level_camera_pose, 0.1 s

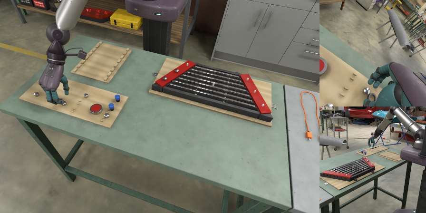R -358 618 544, 0 100 5, -32 5 -94, 31, tips 15 24 124, 24 70 125, 6 70 125, -10 41 66, -21 39 60. Base. Camera 1525, 3 77 63, 100 -4 0
R410654386500600505468505406031t500500500i500500500m500500500r500500500l500500500 B500500500

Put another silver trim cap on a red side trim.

R410655386500600504467504406032i500500501m499500500r500499499
